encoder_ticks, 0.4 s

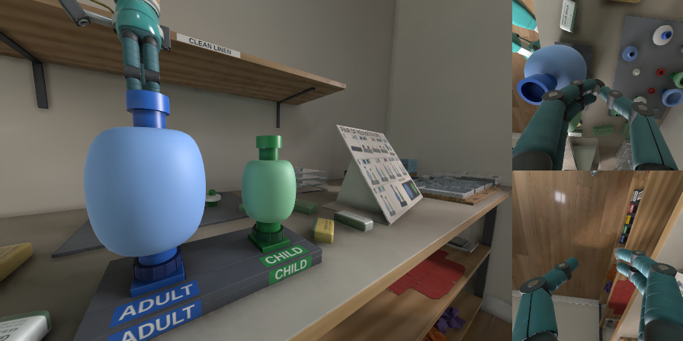R joints 113 101 -79 121 104 -85 -11, 431 -336 127, 0 0 -100, 55 84 0, 56, tips 0 -37 146, 12 36 147, -12 36 147. L joints 142 94 -86 119 -62 98 103, 410 271 252, 1 -1 -100, 69 73 0, 3, tips 0 11 145, 12 -10 147, -12 -9 146. Torso joints 360. Base. Camera 181 24 184, 96 26 -11, 26 -97 0
3333,3195,1153,3421,3227,1080,1918,56,0,-37,146,12,36,147,-12,36,147,3663,3118,1070,3402,1344,3166,3221,3,0,11,145,12,-10,147,-12,-9,146,360,0,0,2048

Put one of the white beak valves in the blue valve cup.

3334,3194,1154,3421,3227,1079,1919,56,0,-37,146,12,36,147,-12,36,147,3755,3021,1084,3418,1435,3172,3479,0,0,4,143,12,-5,145,-12,-5,145,359,0,0,2048
